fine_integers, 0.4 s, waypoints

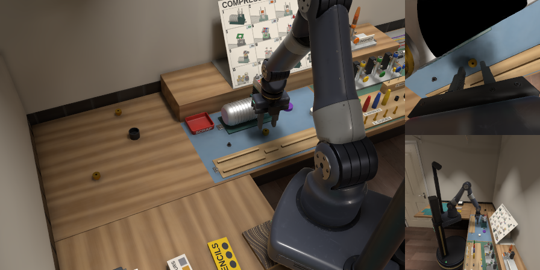R 325 -279 51, 0 -1 -100, -77 -64 0, 37. Base. Camera 79 685 964, 32 -63 -71, -89 -46 1
32494,-27939,5095,28411,-13293,29,3729,0,0,0

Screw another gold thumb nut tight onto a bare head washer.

32512,-28157,2087,28544,-13209,32,3729,-9,-8,0
